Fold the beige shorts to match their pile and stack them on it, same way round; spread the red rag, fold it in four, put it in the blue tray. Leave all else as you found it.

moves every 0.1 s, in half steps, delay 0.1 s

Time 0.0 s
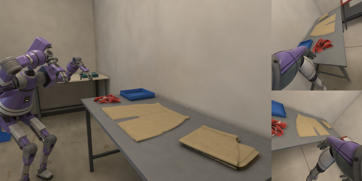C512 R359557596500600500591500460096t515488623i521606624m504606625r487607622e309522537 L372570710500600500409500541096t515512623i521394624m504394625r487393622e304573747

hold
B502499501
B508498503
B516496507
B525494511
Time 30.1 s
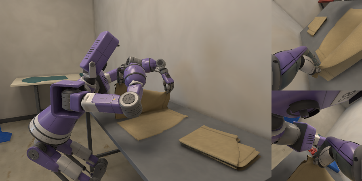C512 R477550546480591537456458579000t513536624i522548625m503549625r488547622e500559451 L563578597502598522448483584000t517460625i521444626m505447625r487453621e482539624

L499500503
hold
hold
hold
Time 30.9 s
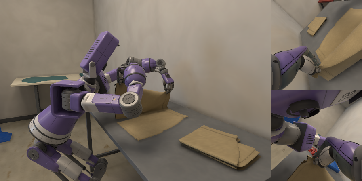C512 R477550546480591537456458579000t513536624i522548625m503549625r488547622e500559451 L563578597503598522448483584000t517460625i521444626m505447625r487453621e482539624

hold
hold
hold
hold
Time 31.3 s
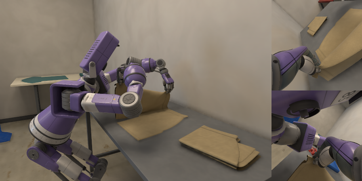C512 R477550546480591537456458579000t513536624i522548625m503549625r488547622e500559451 L563578597503598522448483584000t517460625i521444626m505447625r487453621e482539624

hold
hold
hold
hold
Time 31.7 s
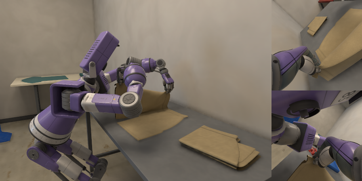C512 R477550546480591537456458579000t513536624i522548625m503549625r488547622e500559451 L563578597503598522448483584000t517460625i521444626m505447625r487453621e482539624

R503506493 L503500493502502499500
R507512484 L505502490
R508516479e492512476 L508504486503502498500
R508516479e491512475 L508506486
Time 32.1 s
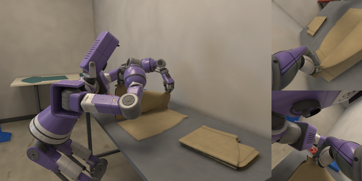C512 R478552544480591537456458579000t513536624i522548625m503549625r488547622e500561450 L564578596503597522449482584000t517460625i521444626m505447625r487453621e482539623

R509516480 L508506486502500496500
R511518479 L508506486
R512520478 L506506487501502497500
R511520477501500502500 L508508486501502497500
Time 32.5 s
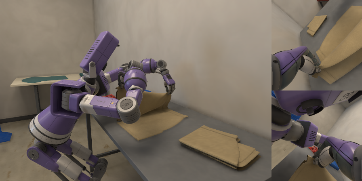C512 R480555541480591537456458579000t513536624i522548625m503549625r488547622e498564445 L565579593505597524449482584000t517460625i521444626m505447625r487453621e483539622

R511520477 L508508486
R511520477 L508510486501500497500
R511520477 L506510487500500496500
R513522475500500500500 L507512489
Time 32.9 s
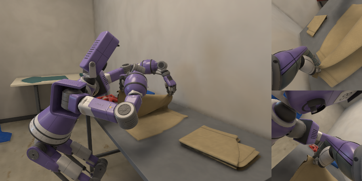C512 R482560535479590538456457579000t513536624i522548625m503549625r488547622e496568441 L567581590507597524449483584000t517460625i521444626m505447625r487453621e484539621

R513524475 L507514489
R513524475503500501500 L508514486501500497500
R513524475 L509514485
R513524475 L508514486500500496500
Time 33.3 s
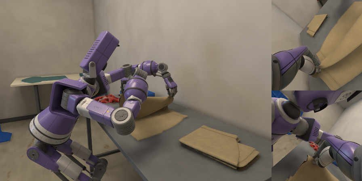C512 R485564531479590538456456579000t513536624i522548625m503549625r488547622e493573436 L568584588509597524449484584000t517460625i521444626m505447625r487453621e485540621

R515526474 L508514486
R515526474501500502500e482514476 L506516487499498498500
R515526474 L508516486501498497500
R513526475 L508516486501500497500
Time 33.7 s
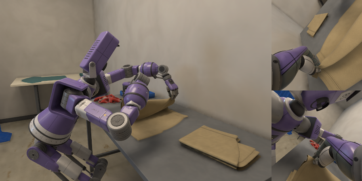C512 R488569526478589539457455578000t513536624i522548625m503549625r488547622e489577432 L570587585511597524448485584000t517460625i521444626m505447625r487453621e486541620

R515526474 L508514486
R515524474501500502500 L508514486499500498500
R515524474 L508514486501498497500
R513526475 L509514485
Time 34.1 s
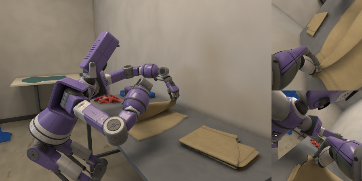C512 R491575520477589540457454578000t513536624i522548625m503549625r488547622e486580428 L572590581512596524448486584000t517460625i521444626m505447625r487453621e487542619

R513526475502500499500 L508514486
R515526474 L508514486
R513524475501500502500 L508514486
R513524475501500502500 L508512486502498499500
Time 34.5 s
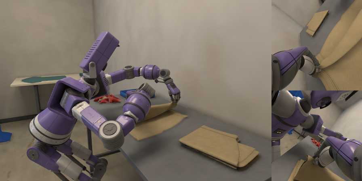C512 R494581514478588541457453577000t513536624i522548625m503549625r488547622e482583425 L573593578513596524447486584000t517460625i521444626m505447625r487453621e489543617

R513524475 L508512486
R512524478501500502500 L508512486
R512524478 L507514489499500498500
R512524478 L507514489
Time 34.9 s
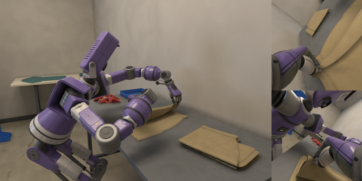C512 R496586510477588542458452577000t513536624i522548625m503549625r488547622e479586423 L575596575513596525446485583000t516460625i521444626m505447625r487453621e491543615

R512522478502500499500 L506514487502498499500
R511520479e486502490 L506512487502498499500
R511522479501500502500e485502488 L507510489e507510493
R511522479 L508510490
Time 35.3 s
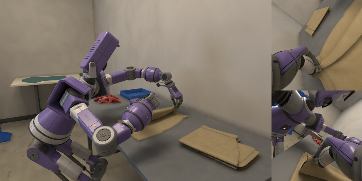C512 R499590506477587543458451576000t513536624i522548625m503549625r488547622e476588421 L576598573513596526446485583000t516460625i521444626m505447625r487453621e492544613

R510520482 L507512489
R510518482500500500500 L505510490501500497500
R510518482 L504510491
R508516483503500501500 L505508492
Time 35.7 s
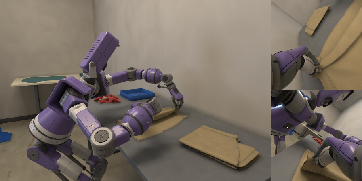C512 R501594502476587543458451576000t513536624i522548625m503549626r488547622e474589419 L578601571514596526445486583000t517460625i521444626m505447625r487453621e494546611

R505510490 L504506495500498500500
R501504497500500500500
hold
hold
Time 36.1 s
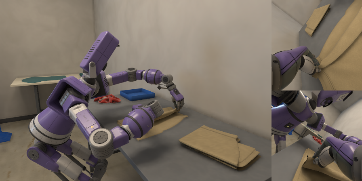C512 R502597500476586544458450576000t513536624i522548625m503549626r488547622e473589419 L578602570514596526445486582000t517460625i521444626m505447625r487453621e494546610

hold
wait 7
Re501480490
Re502458480
Re501446476
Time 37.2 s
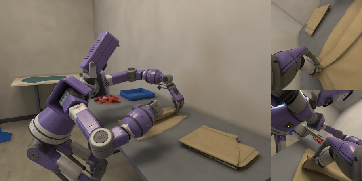C512 R502597500476587544458450576000t513536624i522548625m503549626r488547622e473588418 L578602570514596526445486582000t517460625i521444626m505447625r487453621e494546611

Re502444480
Re501446483
Re500448486
Re503450489
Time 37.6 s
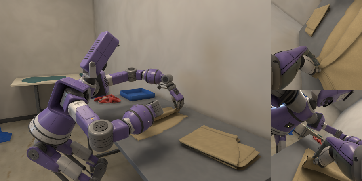C512 R502596500476587544458450576000t513536624i522548625m503549626r488547622e473577414 L578602570514596526445486582000t517460625i521444626m505447625r487453621e494546611

Re502450492
Re504450495
Re502450496
Re506452501
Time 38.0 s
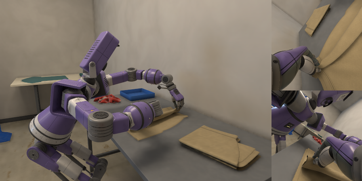C512 R502596500476587544458450576000t513536624i522548625m503549626r488547622e474566412 L578602570514596526445486582000t517460625i521444626m505447625r487453621e494546611

Re503454501
hold
hold
hold
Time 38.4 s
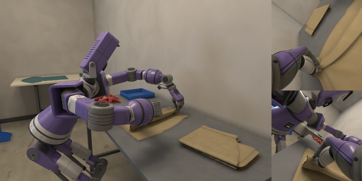C512 R502596500476587544458450576000t513536624i522548625m503549626r488547622e474558412 L578602570514596526445486582000t517460625i521444626m505447625r487453621e494547611

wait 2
R498500501 L499500503
R498500504 L499500506 B501498500
R495500508 L498500508 B502496501
R495500510 L496500509 B503494501
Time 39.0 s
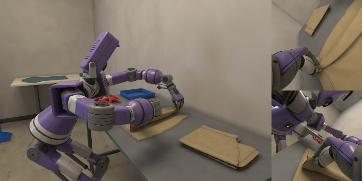C512 R502596500476587544458450576000t513536624i522548625m503549626r488547622e475558412 L578602570514596526445486582000t517460625i521444626m505447625r487453621e494546611

R494500513 L494500513 B504492501
R493500516 L493500516 B504491501
R492500517 L493500519500502500500 B504490501
R489500521e505494504 L491498520 B505489501
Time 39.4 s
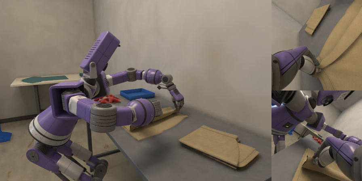C512 R502597500476587544458450576000t513536624i522548625m503549626r488547622e477558410 L578602570514596526444486582000t516460625i521444626m505447625r487453621e494546610

R489498523e505492504 L490498522 B506488501
R489500523500502500500e506496506 L490500522 B506487501
R487500525e506498506 L490502525 B507486502
R486500527 L488500526 B507486502
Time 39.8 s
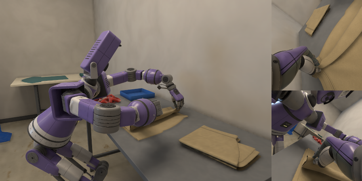C512 R502597500476587544458450576000t513536624i522548625m503549626r488547622e481557406 L578602570514596526445486582000t517460625i521444626m505447625r487453621e493547609

R486500527 L488500526 B507485502
R486500530 L487500529 B507484501
R486498527 L488498526 B507484501
R485500528 L488500526500502500500 B507485502
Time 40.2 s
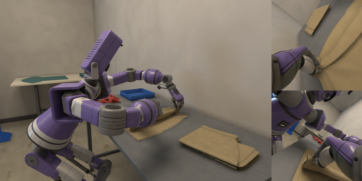C512 R502596500476587543458450576000t513536624i522548625m503549626r488547622e486558402 L578602570514596526445486582000t516460625i521444626m505447625r487453621e492547607

R486500527500502500500 L488502526 B507485502
R486500530e511494510 L487502529 B507485502
R487500525e512492511 L490500525 B507486501
R487500525e510496513 L489500523 B507487501
